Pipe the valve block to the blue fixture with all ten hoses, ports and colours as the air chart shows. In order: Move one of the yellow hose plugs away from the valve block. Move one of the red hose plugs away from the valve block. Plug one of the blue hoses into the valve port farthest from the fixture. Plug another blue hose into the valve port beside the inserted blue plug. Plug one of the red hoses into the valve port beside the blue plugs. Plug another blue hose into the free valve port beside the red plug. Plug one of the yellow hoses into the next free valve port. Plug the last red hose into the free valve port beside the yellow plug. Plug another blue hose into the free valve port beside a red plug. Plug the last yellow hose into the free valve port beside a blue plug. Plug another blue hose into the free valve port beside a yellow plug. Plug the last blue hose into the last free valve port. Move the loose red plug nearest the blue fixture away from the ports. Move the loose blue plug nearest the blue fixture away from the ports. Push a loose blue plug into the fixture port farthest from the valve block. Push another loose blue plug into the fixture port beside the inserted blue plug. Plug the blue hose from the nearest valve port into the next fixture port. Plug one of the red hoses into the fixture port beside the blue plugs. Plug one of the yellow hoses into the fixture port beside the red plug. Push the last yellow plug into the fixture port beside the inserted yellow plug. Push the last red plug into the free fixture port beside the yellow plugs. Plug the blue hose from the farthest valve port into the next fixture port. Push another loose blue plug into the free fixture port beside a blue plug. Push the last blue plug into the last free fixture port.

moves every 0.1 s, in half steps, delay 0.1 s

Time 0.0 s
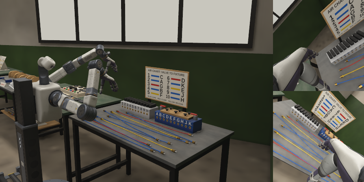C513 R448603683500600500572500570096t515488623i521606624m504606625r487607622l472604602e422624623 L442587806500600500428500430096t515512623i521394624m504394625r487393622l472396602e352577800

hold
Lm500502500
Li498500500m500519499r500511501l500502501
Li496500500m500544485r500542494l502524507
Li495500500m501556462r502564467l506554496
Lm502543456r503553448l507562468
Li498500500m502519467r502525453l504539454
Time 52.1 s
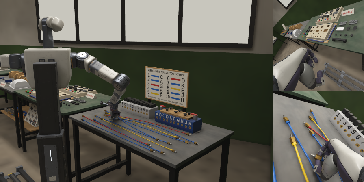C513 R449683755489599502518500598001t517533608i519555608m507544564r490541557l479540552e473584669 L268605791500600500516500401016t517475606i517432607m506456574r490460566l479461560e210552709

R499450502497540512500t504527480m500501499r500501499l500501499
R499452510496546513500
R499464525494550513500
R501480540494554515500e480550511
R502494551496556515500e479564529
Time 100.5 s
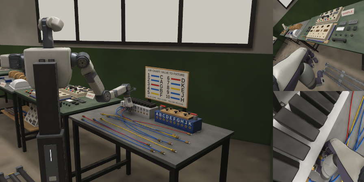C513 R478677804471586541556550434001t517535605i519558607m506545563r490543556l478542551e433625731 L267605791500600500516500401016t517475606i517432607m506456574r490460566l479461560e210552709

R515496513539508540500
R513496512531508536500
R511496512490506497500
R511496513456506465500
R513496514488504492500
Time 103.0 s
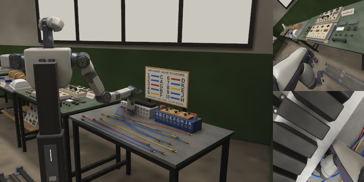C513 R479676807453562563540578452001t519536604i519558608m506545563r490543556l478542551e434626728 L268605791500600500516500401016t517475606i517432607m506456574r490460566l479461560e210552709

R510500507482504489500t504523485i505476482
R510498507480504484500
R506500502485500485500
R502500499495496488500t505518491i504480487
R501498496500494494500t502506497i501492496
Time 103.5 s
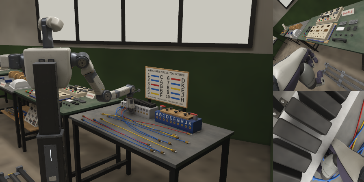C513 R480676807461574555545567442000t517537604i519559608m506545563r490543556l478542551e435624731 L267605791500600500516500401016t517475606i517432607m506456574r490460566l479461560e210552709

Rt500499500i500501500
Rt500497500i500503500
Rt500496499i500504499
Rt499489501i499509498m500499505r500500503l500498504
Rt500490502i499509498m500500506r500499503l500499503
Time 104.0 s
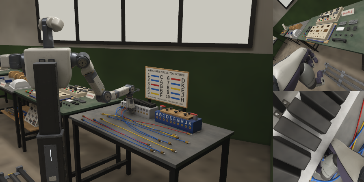C513 R480676807461575553549566443006t517533605i518562609m506545563r490543556l478542551e434625730 L268605791500600500516500401016t517475606i517432607m506456574r490460566l479461560e210552709

Rt500495502i499505500m500500506r500498507l501498506
Rm500500506r500499504l500500504
Rm500499505
R501496496i500499500m500499504r500500502l500500502
R503482482
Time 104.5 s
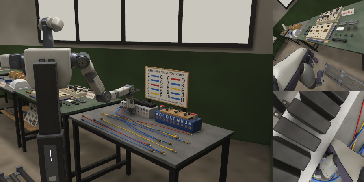C513 R480676807461575553549566443016t517525607i517569608m506544572r490541562l478540557e434625730 L268605791500600500516500401016t517475606i517432607m506456574r490460566l479461560e210552709

R502468470501496498500r500500502
R488462468501482490500r500500502l501500501
R472464473501468484500r500500502
R459466476500458479500
R452466478500454477500l500499501
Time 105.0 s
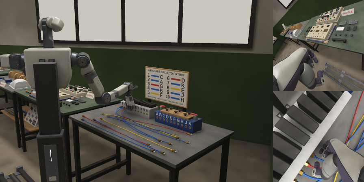C513 R478668800460578549560562450016t517525607i517569608m506544574r490541565l479540559e434628722 L268605791500600500516500401016t517475606i517432607m506456574r490460566l479461560e210552709

R447472473501450475500
R445482466499448473500e503506424
R442496455499450475500e502502411
R439506443501450475500
R436512438501450475500
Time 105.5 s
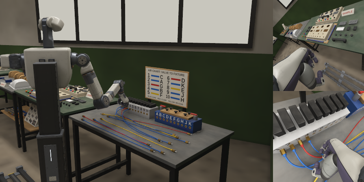C513 R464663791462588530588544484016t517525607i517569608m506544574r490541566l479539560e433630703 L268605791500600500516500401016t517475606i517432607m506456574r490460566l479461560e210551709

R433512435501448473500
R433512437501450475500
R435514436499450475500e503470401
R435514436499450475500e508462405
R436514438501450475500e507458410
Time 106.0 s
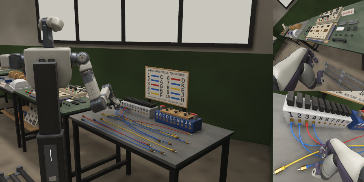C513 R447666773474596515594521527016t517525607i517569608m506544574r490541566l479539560e432626676 L267605791500600500516500401016t517475606i517432607m506456574r490460566l479461560e210551709

R438514441500454477500e504456420
R444512447500458479500e505458433
R456510456501466484500e504464449
R466508467501474488500e503474461
R480506482500486494500e502484480
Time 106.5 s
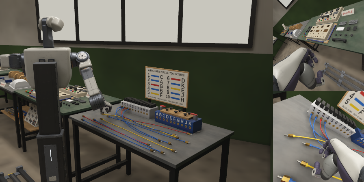C513 R432670758491599508578502563016t517525607i517569608m506544574r490541566l479539560e433615656 L267605791500600500516500401016t517475606i517432607m506456574r490460566l479461560e210551709

R493502494501496498500e502494494
Re500498500
hold
R499504504
R488526513
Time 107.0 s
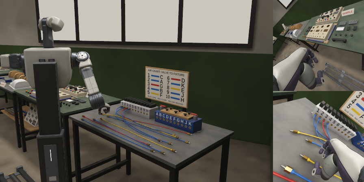C513 R430670756493599508574500567016t517525607i517569608m506544574r490541566l479539560e433613654 L268605791500600500516500401016t517475606i517432607m506456574r490460566l479461560e210551709

R476548524500502500500
R476556524
R482554520500502500500e480526526
R491544510e503512519
R497534503t500505500i500495500e509504513
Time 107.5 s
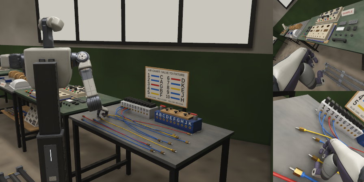C513 R426681761493599508575500566016t517525607i517569608m506544574r490541566l479539560e428619659 L267605791500600500516500401016t517475606i517432607m506456574r490460566l479461560e210552710

R501520498
hold
Ri501495500
hold
hold
Rt500500499
hold
hold
Ri500495500
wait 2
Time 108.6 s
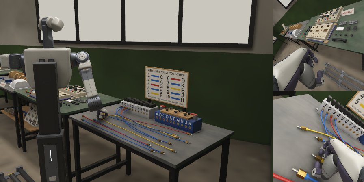C513 R425684762493599509575499566014t517526607i517567608m506544574r490541566l479539560e429620661 L267605791500600500516500401016t517475606i517432607m506456574r490460566l479461560e210551710

hold
hold
Ri501495500
hold
Ri501495500
hold
hold
hold
Ri500495500
hold
hold
Ri501494500
hold
hold
hold
hold
Ri501494499
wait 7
R504510493i500494499
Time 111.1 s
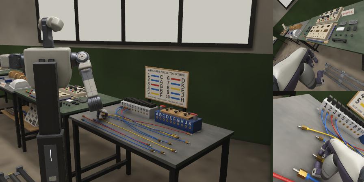C513 R425685762493599509575499567013t517526606i518564608m506544574r490541566l479539560e429620661 L267605791500600500516500401016t517475606i517432607m506456574r490460566l479461560e210551710

hold
hold
Ri501494499
hold
hold
hold
hold
Rt500500501
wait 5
Rt501510497i502490495m500500499r500500499l500501499
Rt502520492i504481489m500500497r500500497l501500497
Rt504528486i506475482
hold
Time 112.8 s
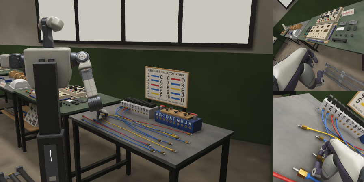C513 R425685762493599509575499567011t517526606i518562608m506544574r490541565l479539560e429620661 L267605791500600500516500401016t517475606i517432607m506456574r490460566l479461560e210551709

Rt503527486m500500497l501501497
Ri505477484
Rt503524488i504479487m500500497r500500497
R506506493t503520491i504483490
R507508491t502515494i503487494m500500497
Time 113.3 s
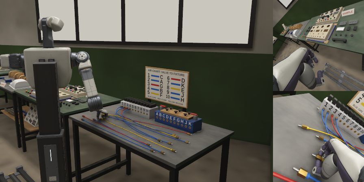C513 R425686762493599509575500567005t517531605i519557605m506544573r490541565l479539559e429620661 L267605791500600500516500401016t517475606i517432607m506457574r490460566l479461560e210551709

R509510490t501511496i501491496
Ri501492497m500500497
hold
Rt501511496i502491497m500500497r500500497
Rt501514494i502488494
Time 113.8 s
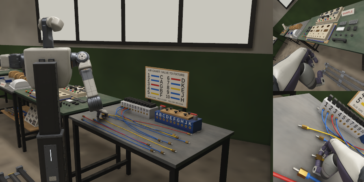C513 R425686762493599509575499567004t517532605i519557605m506544572r490541564l479539558e429620661 L267605791500600500516500401016t517475606i517432607m506457574r490460566l479461560e210551709

Rt502515494i503486493m500500497r500500497l501500498
Rt501515493i502483491m500500497r500500497l500500498
Rt502517491i502481489m500500497l500500498
R503498505t502520489i504479487m500500497r500500497l500500498
R503482505498502499500t503521488i505478486m500500497l500501498
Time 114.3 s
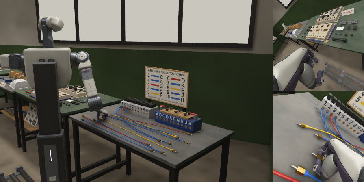C513 R425686760493599508575500566001t518535604i519557605m506544567r490541560l479540555e429619660 L267605790500600500516500401016t517475606i517432607m506456574r490460566l479461560e210552709

R503462505499510502500t503521487i505478485m500500497r500501498l500501498
R503442505502520507500t503519487i505479485m500501498r499501498l500501498e497502503
R509436507501532513500t502516490i504483488m500501498e511504513
R519440514499542516500t501512492i503485490r499501498e501514525
R539458525501550519500t501510494i503487492l500501499e491524539
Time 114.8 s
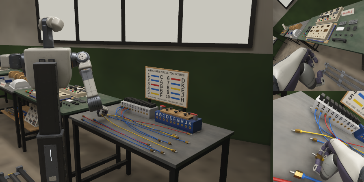C513 R426676760489599509583504555001t519535605i519557607m506545563r490542557l478541552e429620660 L268605791500600500516500401016t517475606i517432607m506456574r490460566l479461560e210552710

R557482533501552519500t501512492i503485490r500502499e502526551
R570496539498554520500e510526561
R576500540500554521500t500509494i502487492e502528567
R575500538501554519500i502487492e491530568
R573502537499554518500e489528574
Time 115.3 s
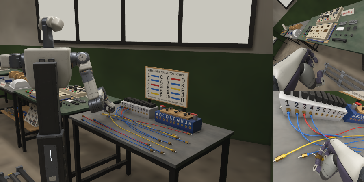C513 R441671769477596518597522510002t519535605i520558607m506545562r490543555l478542551e429626674 L268605791500600500516500401016t517475606i517432607m506456574r490460566l479461560e210551709

R575502538498554520500t502509495e492522581
R575502538500554521500t502508496i498488493e497516582
R573502537499554518500t503511494i499486491
R573502537499554518500t503514492i500483489
R571502537499552518500t503516490i501481486
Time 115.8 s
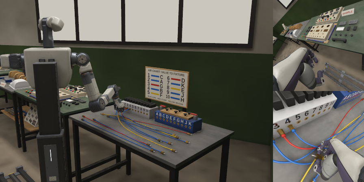C513 R460672779471590531584540463001t517535605i522558607m506545562r490543555l478542551e427632695 L268605791500600500516500401016t517475606i517432607m506456574r490460566l479461560e210551709

R569504536499550518500t503519488i504479485m500500501
R562512536501538513500t503521486i505478483
R554526538500524506500
R545528538496512505500t504524484i506474481
R539520538491508508500
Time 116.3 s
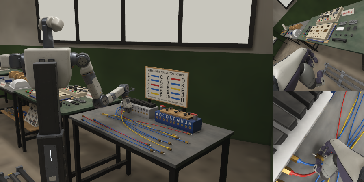C513 R477675790472586542558550436001t518535605i519558607m506545563r490543555l478542551e431630716 L268605791500600500516500401016t517475606i517432607m506456574r490460566l479461560e210551709

R525510528491504508500
hold
Rt503522486i506475482
Rt503518490i505478486m500501498r500500499l500500499
Rt502514493i504482489r500501498l500501499
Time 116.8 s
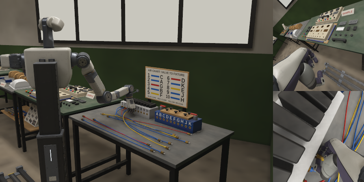C513 R483678795469587539553550431001t518536605i518558607m506545563r490543555l478542551e436625726 L268605791500600500516500401016t517475606i517432607m506456574r490460566l479461560e210551709

R500500500t502510495i503485492r500501499
hold
R499498504m500499501r500500501l501499501
R496494505
hold
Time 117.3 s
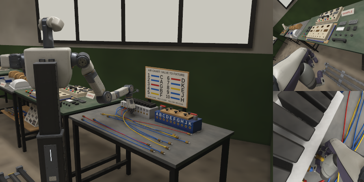C513 R483678795469587539553550431002t519534606i519557608m506546561r490544555l478543550e436626726 L268605791500600500516500401016t517475606i517432607m506456574r490460566l479461560e210551710

hold
hold
hold
hold
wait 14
R502498501505496495500
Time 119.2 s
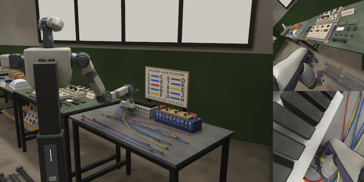C513 R483677796469587539553550431002t519534606i519557608m506545562r490544555l478542551e436625726 L268605791500600500516500401016t517475606i517432607m506456574r490460566l479461560e210551709

R505496504509494490500
R503498503507496491500
R502500501503498497500
Re506500493
hold
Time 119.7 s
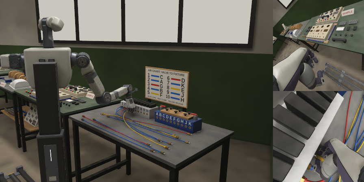C513 R483677796472586542558550436002t519534606i519557608m506545562r490544555l478542551e435627723 L268605791500600500516500401016t517475606i517432607m506456574r490460566l479461560e210551709

Rt500511494i503485490
R500498500
hold
hold
hold
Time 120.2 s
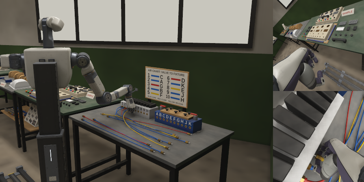C513 R483676796472586542558550436002t518534606i519557608m506545562r490544555l478542551e436626723 L268605791500600500516500401016t517475606i517432607m506456574r490460566l479461560e210552709

hold
R500502500498502501500
R501502498497504503500
hold
hold
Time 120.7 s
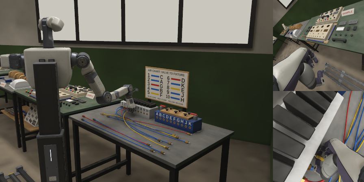C513 R484677796472586542556550434002t518534606i519557608m506545562r490544555l478542551e436626724 L268605791500600500516500401016t517475606i517432607m506456574r490460566l479461560e210552709

R500500500
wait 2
R501500502498502499500
R503498505498504501500
R505498505
R507500506
R508500509500502500500
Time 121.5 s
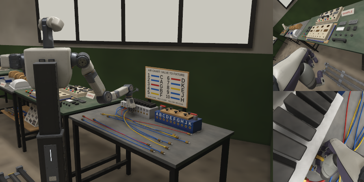C513 R484676797472587541555550433002t518534606i519557608m506545562r490544555l478542551e436625725 L268605791500600500516500401016t517475606i517432607m506456574r490460566l479461560e210552709

R509498511499504502500
Rt502513494i503484490r500499500
Rt503515492i504482487
Rt503518490i504480485m500500501
Rt504521488i506478483
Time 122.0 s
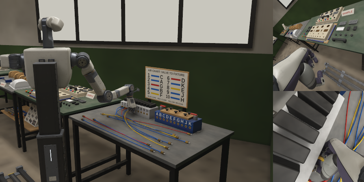C513 R485677798472587541553550431002t517534606i518557608m506545562r490543555l478542551e437624728 L267605791500600500516500401016t517475606i517432607m506456574r490460566l479461560e210552709

R505498505502500501500t504524485i506475480
R508498509515502515500t505525484i507474479
R513498514531506530500
R515496515539508540500
R513496512531508536500
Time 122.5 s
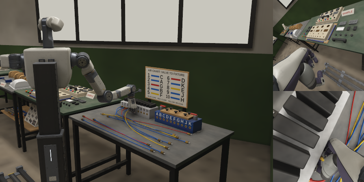C513 R486676799464578551545562436001t516535605i519557607m506545563r490543555l478542551e438624727 L267605791500600500516500401016t517475606i517432607m506456574r490460566l479461560e210552709

R513494512490506497500
R510494515456506465500
R511494513488504492500
R513494512532502532500
R516494511511500505500
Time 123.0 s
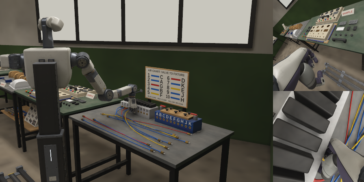C513 R486676800463578551538562432000t514536605i518558607m506545563r490543555l478542551e439622731 L267605791500600500516500401016t517475606i517432607m506456574r490460566l479461560e210552709

R516496511471496465500
R511498512492494485500
R510500509537496525500
R510498507539498530500
R510498507517498513500
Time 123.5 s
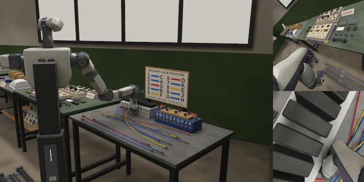C513 R487676801458570557536571440000t514536605i518558607m506545563r490543555l478542551e439623730 L267605791500600500516500401016t517475606i517432607m506456574r490460566l479461560e210552710

hold
hold
R505498504503498497500
R501498498505494495500
R497500495505494495500
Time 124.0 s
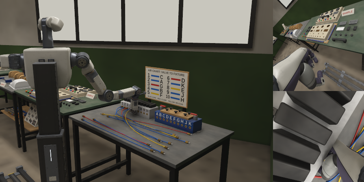C513 R487676801454563562532577446001t515536605i518558607m506545563r490543555l478542551e439623729 L267605791500600500516500401016t517475606i517432607m506456574r490460566l479461560e210552709

R494500492505496497500
R494500492502498499500t507522486i507475480
hold
Rt506524484i507474478
hold
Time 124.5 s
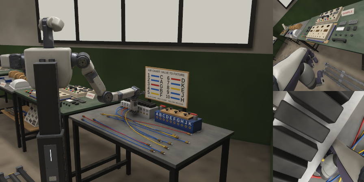C513 R486676801453562563536578449001t518535606i518557607m506545563r490543555l478542551e438625726 L268605791500600500516500401016t517475606i517432607m506456574r490460566l479461560e210552709

R497500495498500499500
R502500501494502498500
R509500507491502495500
R510498507484504489500
R510498509480504484500
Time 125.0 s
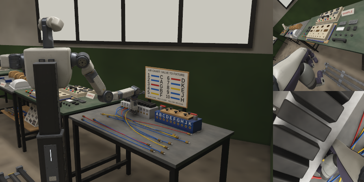C513 R486676801455566560538575445001t517535605i519557607m506545563r490543555l478542551e438624727 L267605791500600500516500401016t517475606i517432607m506456574r490460566l479461560e210552709

R507498504485500485500e506496500
R502498499495496488500t505519489i505479485
Rt502507497i502492496
R502498501t500499500i500501500
Rt500497501i500503500
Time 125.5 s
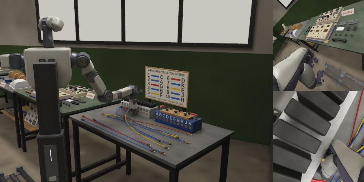C513 R487676800462575554545566440002t517535606i519558608m506545563r490543555l478542551e438624727 L268605791500600500516500401016t517475606i517432607m506456574r490460566l479461560e210551710

R502500501t500495500i499504499
Rt500489500i498510499m500499505r500498504l500498504
Ri498510499m500500506r500499503l500499503
Rt500496500i499506500m500500506r500498507l501498506
Rm500500506r500499504l501499503
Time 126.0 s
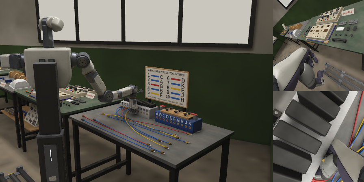C513 R487676800462575554545566440018t517524606i517569607m506544568r490541559l478540554e439624727 L268605791500600500516500401016t517475606i517432607m506456574r490460566l479461560e210551709

R501498498i500499501m500499505l500500502
R501496496m500499504r500500502l500500502
R503482482501498498500r500500502l501499502
R500468469499494496500l501499503
R488462468500482492500r500500502
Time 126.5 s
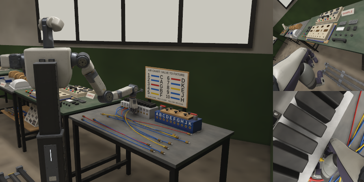C513 R487673798462575553546566440016t517525606i517569608m506543574r490540564l479539558e439624725 L268605791500600500516500401016t517475606i517432607m506456574r490460566l479461560e210551709

R474464474500468485500r500500502
R460466478500458479500
R451468482501452475500
R439472481501448475500
R425478479501448475500
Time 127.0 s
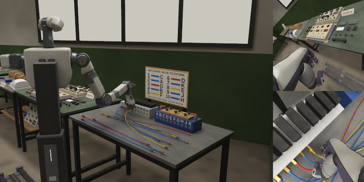C513 R478664791460583540574555462016t517525606i517569608m506543574r490540566l479539559e437628713 L268605791500600500516500401016t517475606i517432607m506456574r490460566l479461560e210551709

R404494479502452478500e481510428
R385504482502454478500
R378510482502454478500
R374512481500454477500
R375512479500456477500e480498446
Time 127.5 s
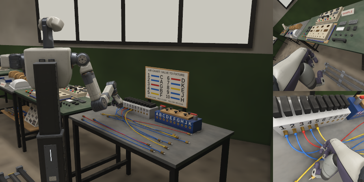C513 R450664785466591524594535500016t517525606i517569608m506543574r490540566l479539559e431631694 L268605791500600500516500401016t517475606i517432607m506456574r490460566l479461560e210552709

R372512480502454480500e484496454
R374512481502454480500e486496463
R377514480500456479500e485498473
R375514479500456477500e484500483
R375512479502456480500e484504491
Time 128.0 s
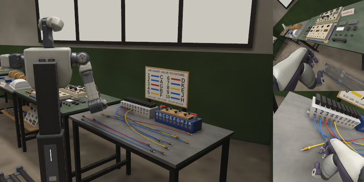C513 R417668779478597512591515539016t517525606i517569608m506543574r490540566l479539559e426630683 L268605791500600500516500401016t517475606i517432607m506456574r490460566l479461560e210551710

R385510482501458482500e484504498
R399510484501464484500e493504510
R416508487500470485500e501504519
R441508489501478490500e509504521
R466504495501488496500e508502515
